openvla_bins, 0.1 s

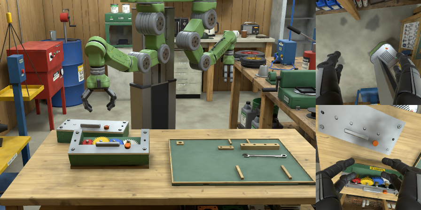R -244 15 1441, 0 95 31, 97 -7 22, 60, tips 19 -38 139, 18 38 138, -18 38 138, -18 -38 139. L 447 -175 2218, 0 95 31, -11 31 -94, 126, tips 18 74 147, 18 -74 147, -18 -74 147, -18 74 147. Base. Camera 1498, 0 -95 -31

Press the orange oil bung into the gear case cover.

done
